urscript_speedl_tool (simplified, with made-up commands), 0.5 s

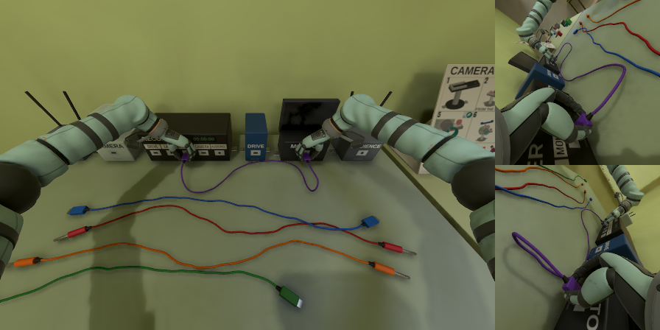R 213 395 445, 5 99 12, -100 5 3, 18, tips 13 23 104, 17 54 106, 3 54 105. L -223 394 443, -2 99 10, -100 -1 -4, 18, tips 13 -22 105, 19 -52 106, 4 -53 105. Base. Head 0 32. Camera 448, 0 70 72, 100 0 0

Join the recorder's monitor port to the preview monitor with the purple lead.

right: speedl(in_tool([-0.005, 0.000, 0.001, 0.00, 0.00, 0.00]), a=5)
right: rq_move(244)
right: set_thumb([0.000, 0.000, 0.000])
right: set_index([0.000, 0.000, 0.000])
right: set_middle([0.000, 0.000, 0.000])
left: speedl(in_tool([-0.005, 0.000, 0.001, 0.00, 0.00, 0.00]), a=5)
left: rq_move(245)
left: set_thumb([0.000, 0.000, 0.000])
left: set_index([0.000, 0.000, 0.000])
left: set_middle([0.000, 0.000, 0.000])
set_base([0.000, 0.000, 0.000])
set_head([0.00, 0.00])
